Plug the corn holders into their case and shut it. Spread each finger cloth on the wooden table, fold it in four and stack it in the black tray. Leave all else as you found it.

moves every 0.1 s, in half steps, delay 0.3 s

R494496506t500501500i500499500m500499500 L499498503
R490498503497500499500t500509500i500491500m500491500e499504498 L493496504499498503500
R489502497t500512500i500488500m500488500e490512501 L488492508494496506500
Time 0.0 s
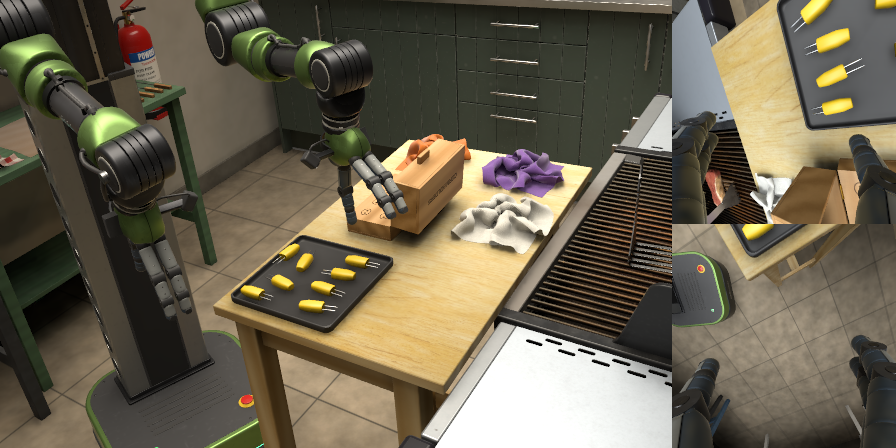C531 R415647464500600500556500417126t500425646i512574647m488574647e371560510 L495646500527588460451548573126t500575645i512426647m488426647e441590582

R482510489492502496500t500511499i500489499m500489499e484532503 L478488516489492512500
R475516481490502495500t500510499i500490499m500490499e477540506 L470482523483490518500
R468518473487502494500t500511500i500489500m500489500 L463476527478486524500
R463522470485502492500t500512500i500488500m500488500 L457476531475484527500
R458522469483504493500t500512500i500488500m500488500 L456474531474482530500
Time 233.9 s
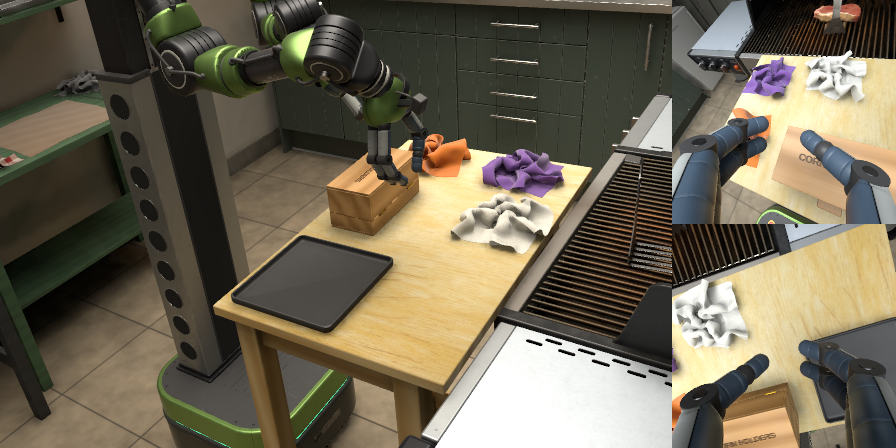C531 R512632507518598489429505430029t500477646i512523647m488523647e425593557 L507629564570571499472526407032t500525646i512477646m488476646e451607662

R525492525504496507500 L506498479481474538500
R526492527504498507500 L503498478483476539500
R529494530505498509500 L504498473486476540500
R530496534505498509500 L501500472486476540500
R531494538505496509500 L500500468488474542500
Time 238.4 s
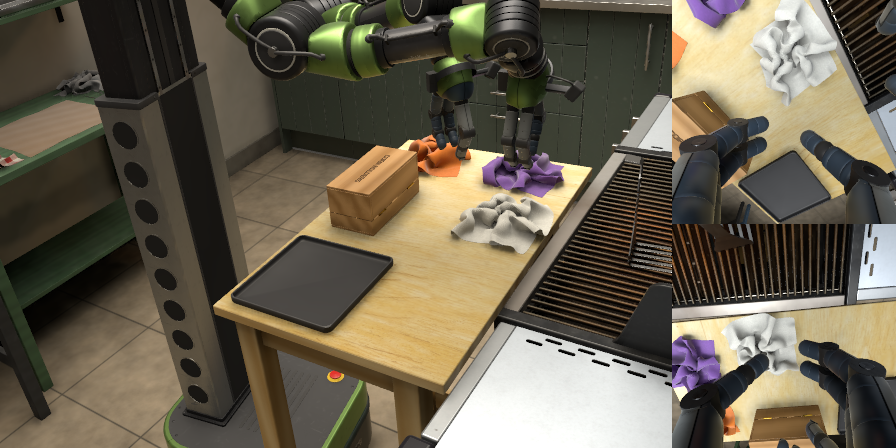C531 R559631508500600500445500416029t500477646i512523647m488523647e469581526 L532631523500600500528500404032t500525646i512477646m488476646e480595610

R499558503e504548499 L499560503e502552499
R499554503e504548499 L499554503e502550499
R497550503e504548499 L499550503e503550497
R497548503e504548499 L499550503e503550497
R497546503e506548498 L499548503e503550497
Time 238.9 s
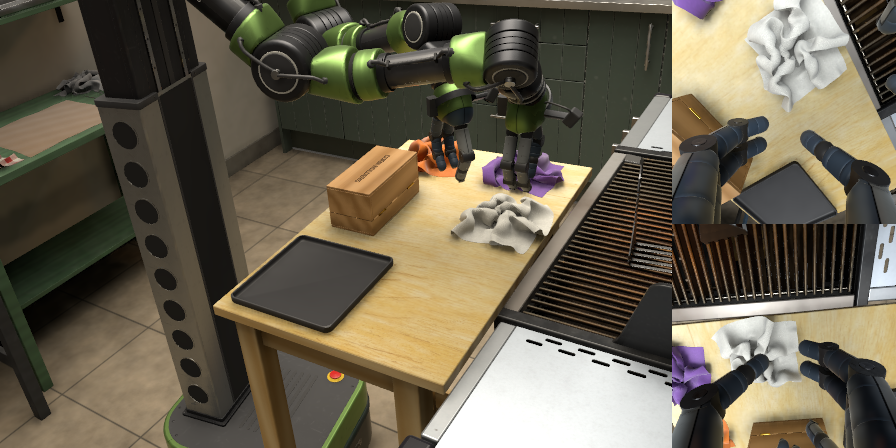C531 R559643508500600500445500416029t500477646i512523647m488523647e469590526 L532642523500600500528500404032t500525646i512477646m488476646e479605610

R498538501e506546498 L499538503e504550494
R498524501e506532498 L499524503e504534494
hold
hold
hold
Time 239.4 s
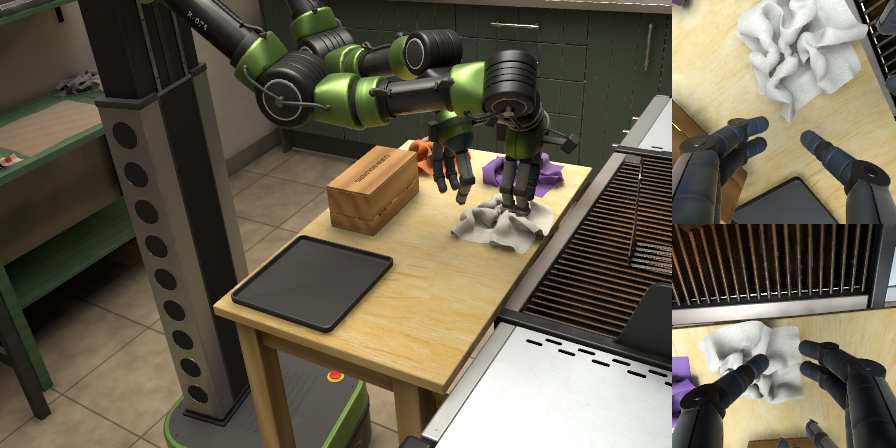C531 R558653508500600500445500416029t500477646i512523647m488523647e468601526 L532653523500600500528500404032t500525646i512477646m488476646e479616610

L498510501t500498500i500502501m500503501
L497526499500498500500t500494498i500503499m500503499
L499546496t500498500i500502500m500502500
L501560496500496500500
L499562496
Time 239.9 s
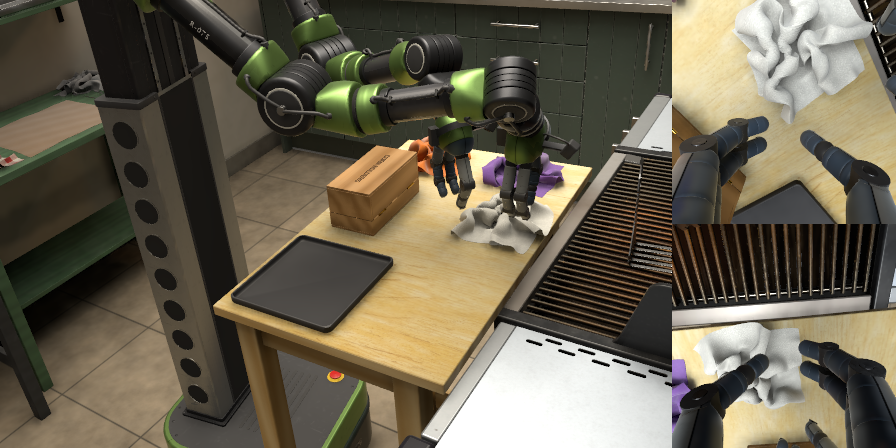C531 R558654508500600500445500416029t500477646i512523647m488523647e468604526 L532654523500600500528500404031t500525646i512477646m488476647e480618610

R499498503 L499556498
L498546501
L499538503
L499524503
hold
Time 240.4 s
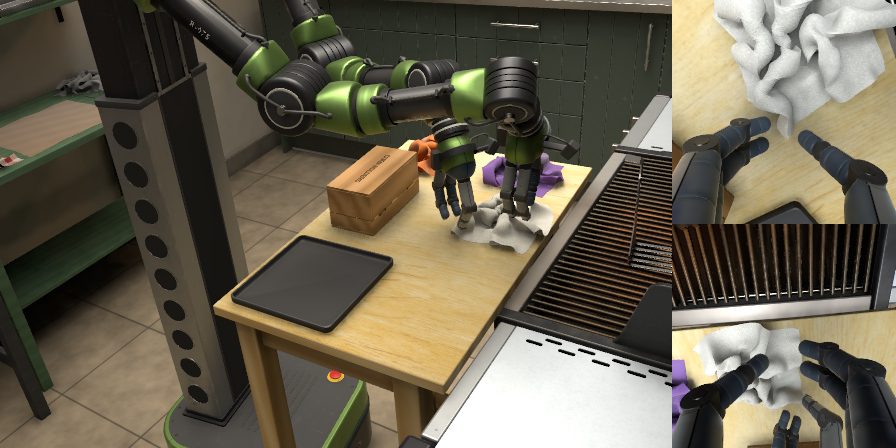C531 R558654508500600500445500416029t500477646i512523647m488523647e469604526 L532666522500600501530501405027t500523646i512479646m488478646e479619610

hold
hold
hold
hold
hold
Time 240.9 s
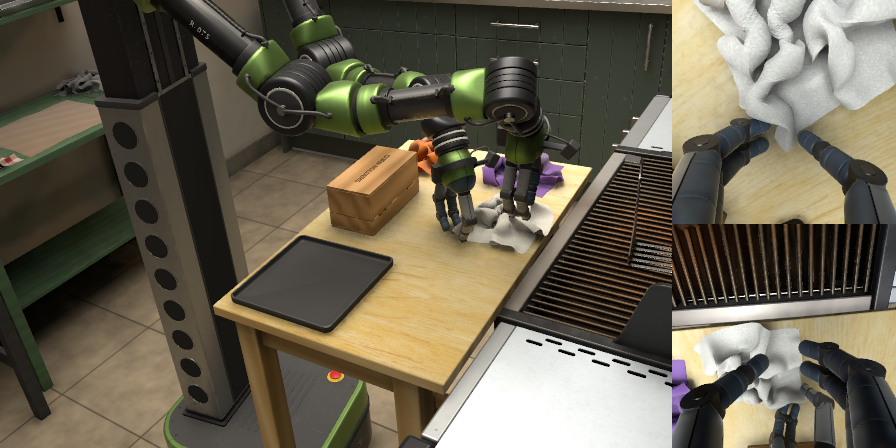C531 R559654508500600500445500416029t500477646i512523647m488523647e469604526 L532671522500600500530500405027t500523646i512479646m488478646e479619610

L498498501
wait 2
Lt500495500i500504500m500505500
hold
Lt500494500i500504500m500505500
Lt500494500i500504500m500505500
Lt500494500i500504500m500505500
Lt500494500i500504500m500505500
Lt500494500i500504500m500505500
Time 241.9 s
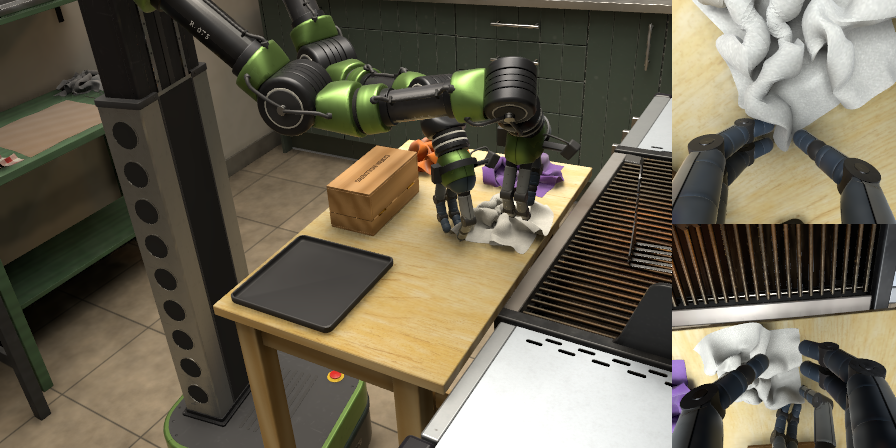C531 R559654508500600500445500416029t500477646i512523647m488523647e469604526 L532671521500600500530500405017t500517646i512483646m488483647e479619610

Lt500494500i500504500m500505500
Lt500494500i500504500m500505500
Lt500494500i500504500m500505500
Lt500494500i500504500m500505500
Li500505500m500506499
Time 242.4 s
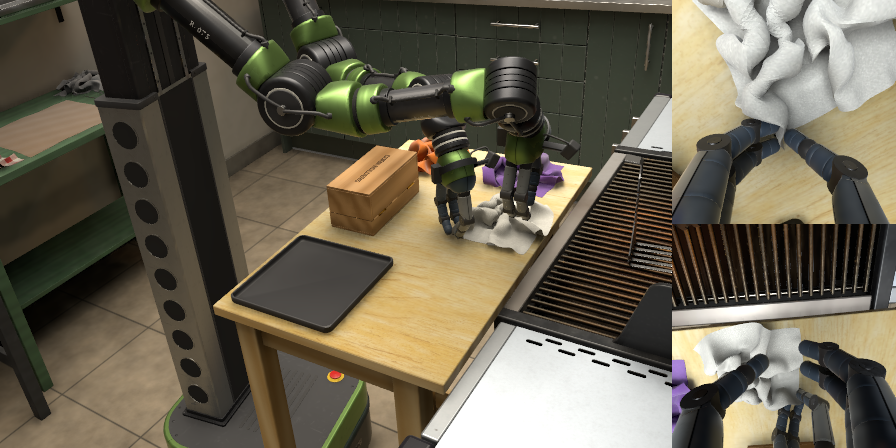C531 R559654508500600500445500416029t500477646i512523647m488523647e469604526 L532671521500600500530500405000t500507646i512489646m488491647e479619610

Li500505500m500507499
Lt500497499i500506500m500508499
Lt500497498i500507499m500503498
Li500508499m500503498
Lt500483491i500512494m500514493
Lt500472483i500521488m500523488
Lt500464474i500527482m500530482
Li500527483
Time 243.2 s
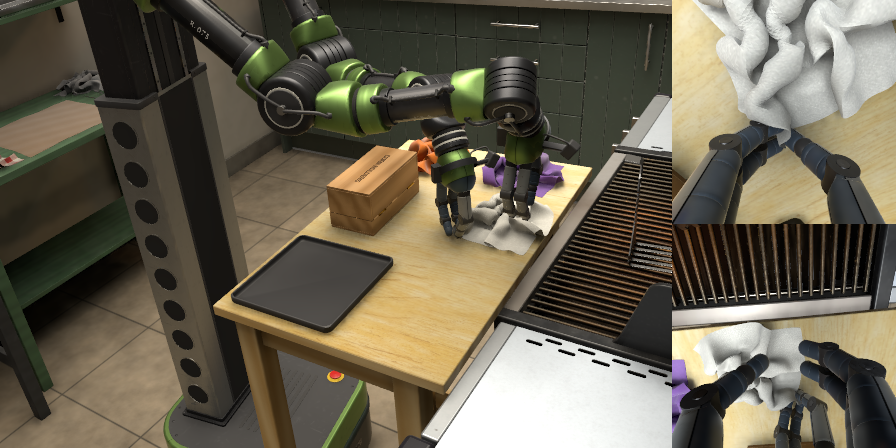C531 R558654508500600500445500416029t500477646i512523647m488523647e469604526 L532671521500600500530500405000t500506647i512494648m488493648e479619610

Lm500529483
hold
hold
hold
hold
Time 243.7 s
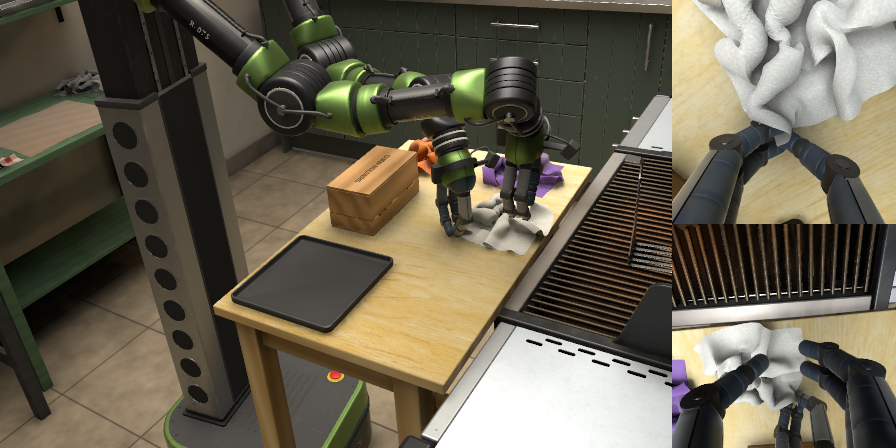C531 R559654508500600500445500416029t500477646i512523647m488523647e469604526 L532671521500600500530500405000t500503646i512495647m488496647e479619610

Lt500467476
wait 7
L491492505
L482486508500502500500
L468482513500506500500
L461484515500510500500
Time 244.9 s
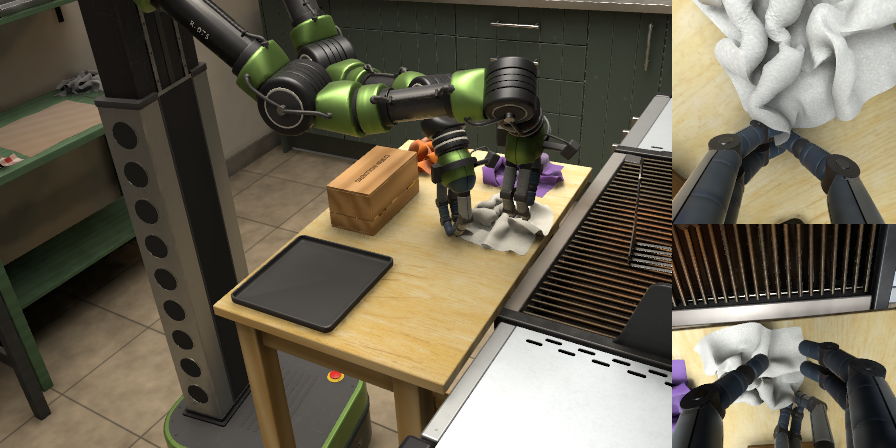C531 R559654508500600500445500416029t500477646i512523647m488523647e469604526 L532671521500600500530500405000t500503645i512495647m488496647e479619610

L456488519500512500500
L454492519500512500500
L452496522500514500500
L452496520500514500500
L454496519500514500500
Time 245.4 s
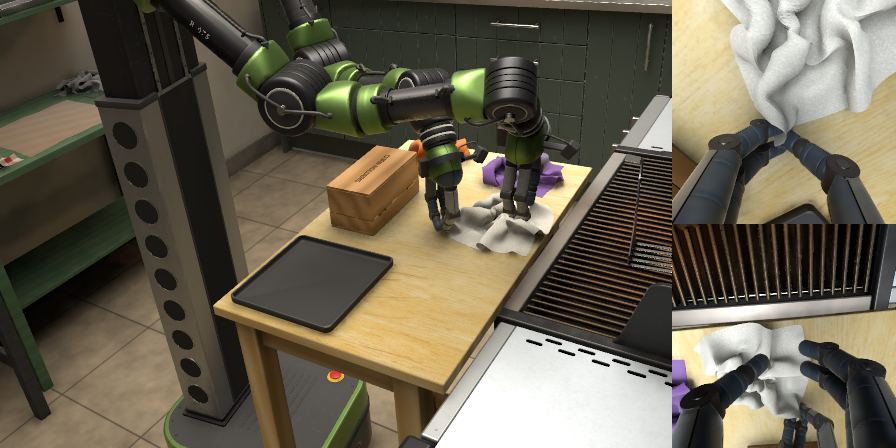C531 R559654508500600500445500416029t500477646i512523647m488523647e469604526 L526668523500600500526500403000t500503646i512495646m488497647e476621613

L459496518500512500500
L473498513
hold
hold
hold
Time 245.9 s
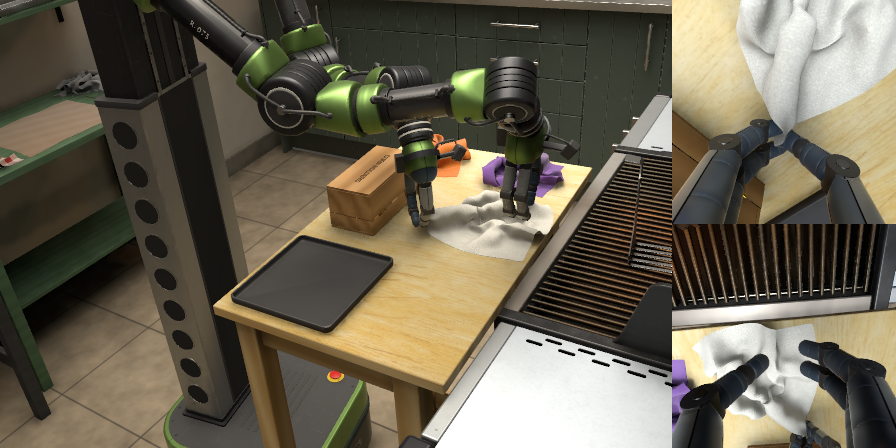C531 R559654508500600500445500416029t500477646i512523647m488523647e469604526 L517667527501600500517500401000t500503646i512495646m488497647e471625619

hold
hold
hold
hold
hold
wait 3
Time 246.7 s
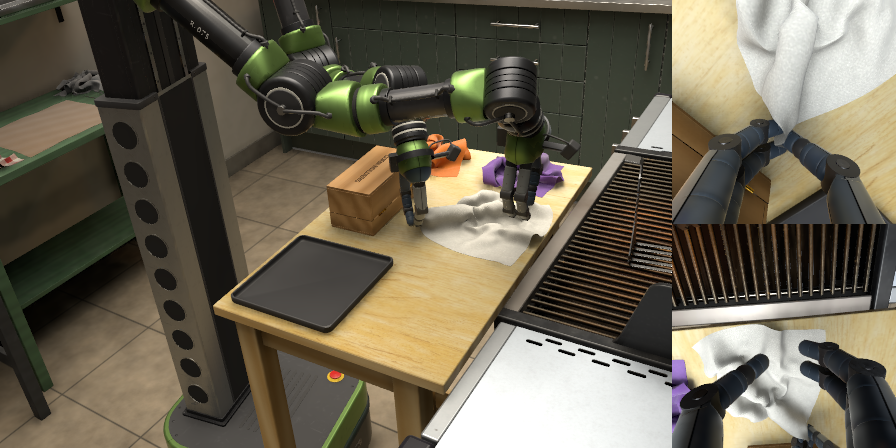C531 R559654508500600500445500416029t500477646i512523647m488523647e469604526 L516667528500600500515500401000t500503646i512495646m488497647e470625619

hold
hold
hold
hold
hold
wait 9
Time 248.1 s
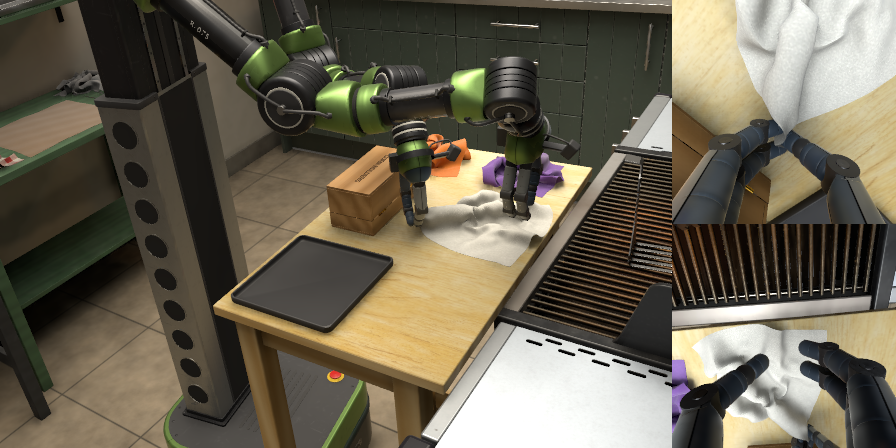C531 R559654508500600500445500416029t500477646i512523647m488523647e469604526 L515667528500600500515500401000t500503646i512495646m488497647e470625619

hold
hold
hold
hold
hold
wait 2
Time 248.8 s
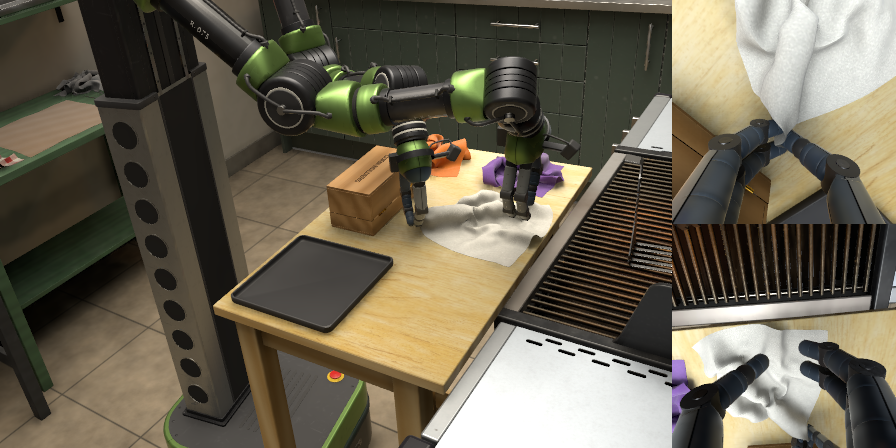C531 R559654508500600500445500416029t500477646i512523647m488523647e469604526 L515667528500600500515500401000t500503646i512495646m488497647e470625619

hold
hold
Lm500526484
hold
hold
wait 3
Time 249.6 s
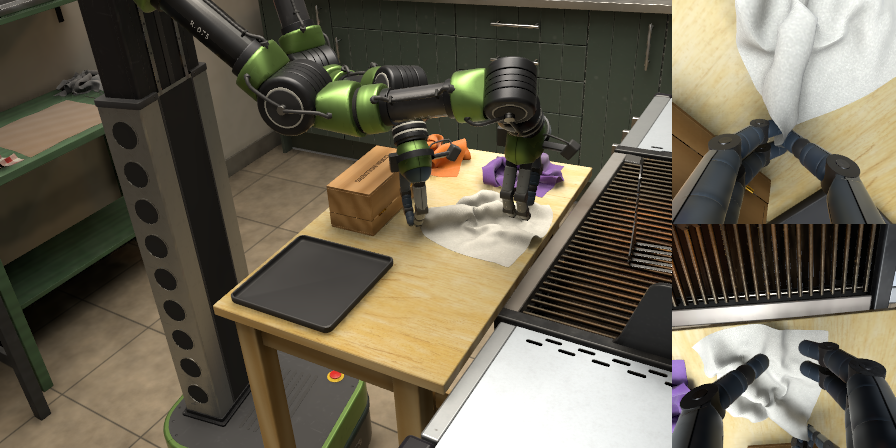C531 R559654508500600500445500416029t500477646i512523647m488523647e469604526 L516667528500600500515500401000t500503645i512495646m488498646e470625619

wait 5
R493506498t500499500i500501500
R487518492
R477532482
R471544476
R467550471
R468554473
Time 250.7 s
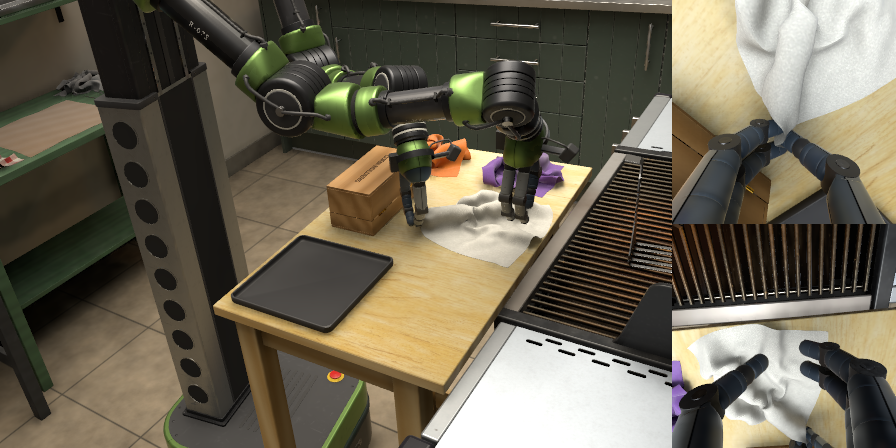C531 R557656507500600500445500416030t500476646i512524647m488523647e468604526 L516667528500600500515500401000t500503645i512495646m488498646e470625619

R474550477
R483544487
R490536495
R494526500 L499498503
R496516501
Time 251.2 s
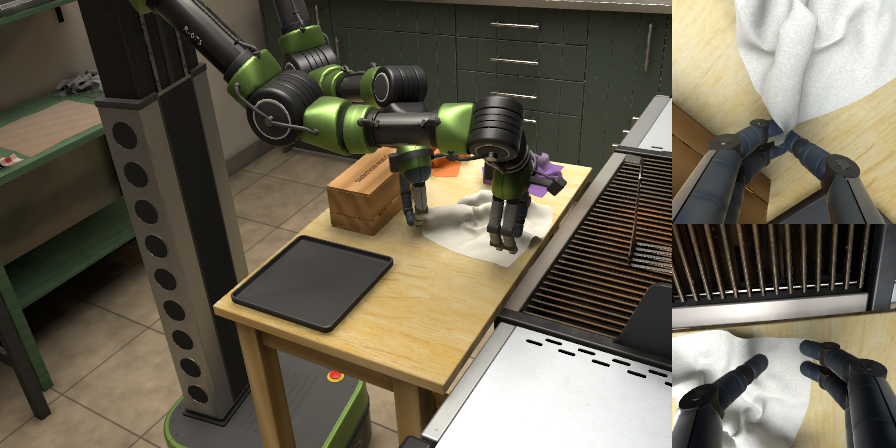C531 R552667502500600500445500416031t500476646i512524647m488523647e464607524 L515667528500600500515500401000t500503645i512495646m488498646e470625619

hold
hold
hold
hold
Rt500506500i500495500m500495500
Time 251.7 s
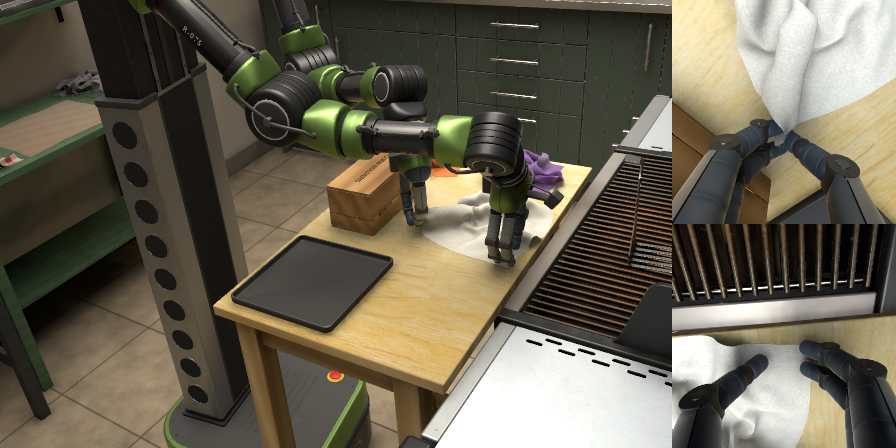C531 R551671501500600500445500416030t500476646i512524647m488523647e464607524 L515667528500600500515500401000t500503645i512495646m488498646e470625619

hold
Rt500506500i500495500m500495500
Rt500506500i500495500m500495500
Rt500506500i500495500m500495500
Rt500506500i500495500m500495500
Rt500506500i500495500m500495500
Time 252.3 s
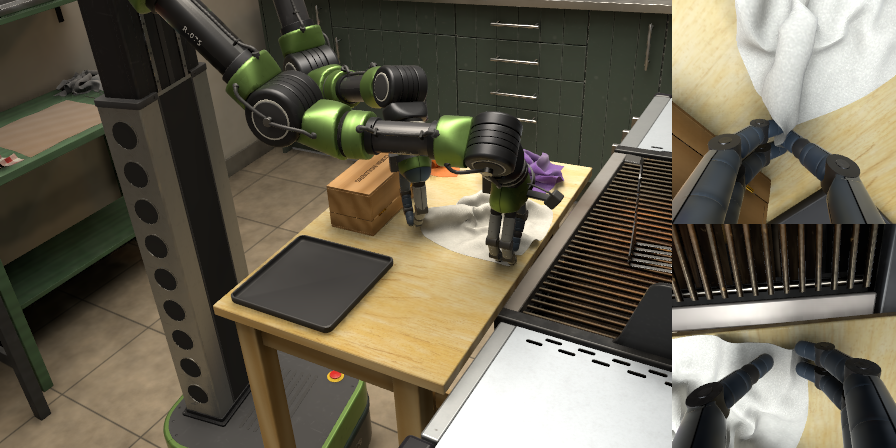C531 R551671501500600500445500416020t500482646i512519647m488518647e464607524 L515667528500600500515500401000t500503645i512495646m488498646e470625619

Rt500505500i500495500m500495500
Rt500505500i500495500m500495500
Rt500506500i500494500m500494500
Rt500504499i500494499m500493499
Rt500501499i500493499m500492499
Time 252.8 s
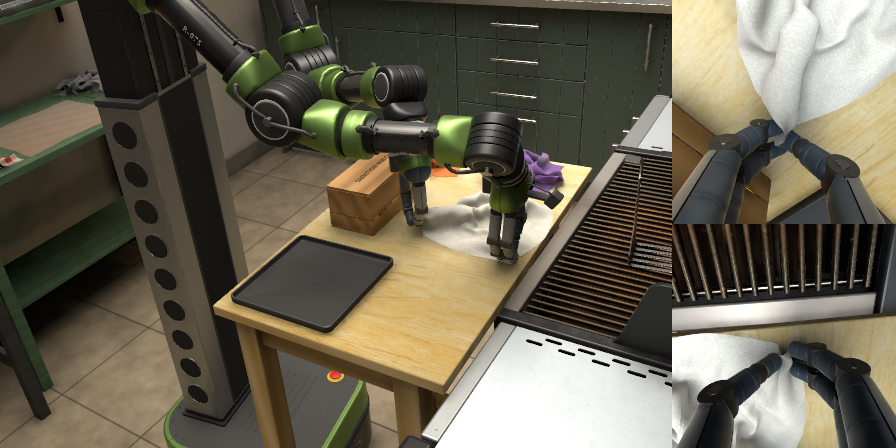C531 R551671501500600500445500416005t500489646i512512647m488512647e464607524 L515667528500600500515500401000t500503645i512495646m488498646e470625619

Ri500494499m500493499
Ri500495500m500494500
Ri500495500
Rt500507497i500495497m500495497
Rt500521489i500486492m500485492
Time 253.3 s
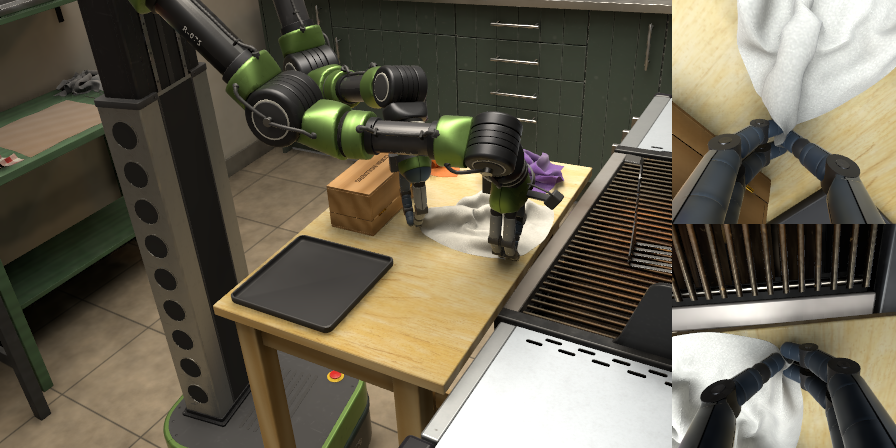C531 R551671501500600500445500416000t500492645i512505647m488504647e464607524 L515667528500600500515500401000t500503645i512495646m488498646e470625619

Rt500531480i500478486m500477485
Rt500532478i500476485m500474484
Rt500531479
Rm500475485
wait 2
R502484508499500498500 L500486506
R507468515497502497500 L501472510497502497500
R512442523496504495500 L506450517496506495500
